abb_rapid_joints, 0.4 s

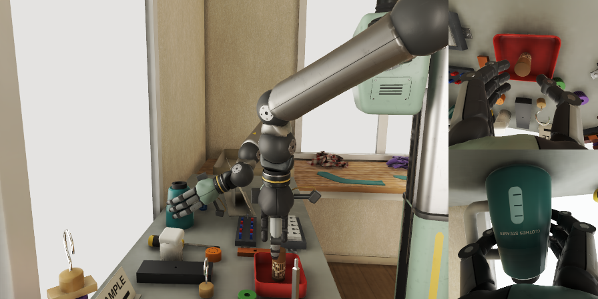R joints 63 -19 -124 46 -11 -55 39, 665 200 71, 88 14 -45, -15 99 0, 72, tips 0 -47 145, 23 46 146, 0 43 147, -23 36 146. L joints 92 93 -123 118 -59 -8 31, 315 447 95, 1 -12 -99, -17 98 -12, 46, tips 0 32 145, 23 -31 146, 0 -31 147, -23 -30 146. Torso joints 890. Base. Camera 224 1163 436, 28 -95 -17, -96 -28 0
T_ROB_R: MoveAbsJ [63.3,-19.0,-124.3,46.1,-11.4,-54.6,39.5], vmax, fine, tool0;
T_ROB_R: g_MoveTo 72.2;
T_ROB_R: Set_thumb [0.0,-46.9,144.7];
T_ROB_R: Set_index [23.0,46.3,146.1];
T_ROB_R: Set_middle [0.0,43.1,146.8];
T_ROB_R: Set_ring [-23.0,35.8,146.4];
T_ROB_L: MoveAbsJ [92.0,92.5,-122.8,117.7,-58.9,-7.9,30.7], vmax, fine, tool0;
T_ROB_L: g_MoveTo 46.1;
T_ROB_L: Set_thumb [0.0,32.4,144.9];
T_ROB_L: Set_index [23.0,-31.0,146.4];
T_ROB_L: Set_middle [0.0,-31.4,146.6];
T_ROB_L: Set_ring [-23.0,-30.0,146.2];
Set_torso [890.0];
Set_base [0.0,0.0,0.0];

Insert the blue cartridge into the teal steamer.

T_ROB_R: MoveAbsJ [63.1,-19.3,-124.4,45.6,-11.5,-54.6,39.3], vmax, fine, tool0;
T_ROB_R: g_MoveTo 57.5;
T_ROB_R: Set_thumb [0.0,-5.0,134.0];
T_ROB_R: Set_index [23.0,16.6,141.3];
T_ROB_R: Set_middle [0.0,15.1,141.7];
T_ROB_R: Set_ring [-23.0,17.3,142.5];
T_ROB_L: MoveAbsJ [95.2,83.7,-116.4,117.8,-67.4,-4.2,37.8], vmax, fine, tool0;
T_ROB_L: g_MoveTo 46.6;
T_ROB_L: Set_thumb [0.0,32.5,144.4];
T_ROB_L: Set_index [23.0,-30.8,146.4];
T_ROB_L: Set_middle [0.0,-31.0,146.5];
T_ROB_L: Set_ring [-23.0,-30.8,146.2];
Set_base [-0.2,0.2,0.0];
